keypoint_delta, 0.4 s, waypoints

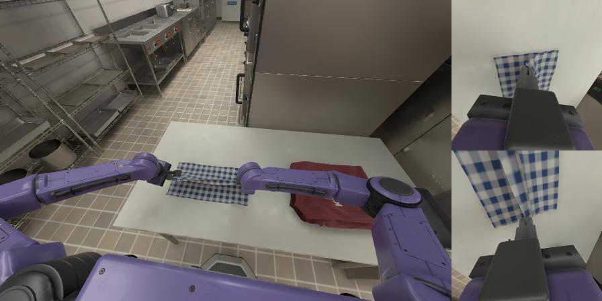R 92 618 321, 4 93 35, 12 -36 93, 2. L -261 612 355, 5 93 35, 29 -35 89, 2. Base. Head 8 50. Camera 690, 0 76 64, 100 0 0

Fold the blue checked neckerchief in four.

R497546471500497510501490517 L495553469500494511503493520 B500500500
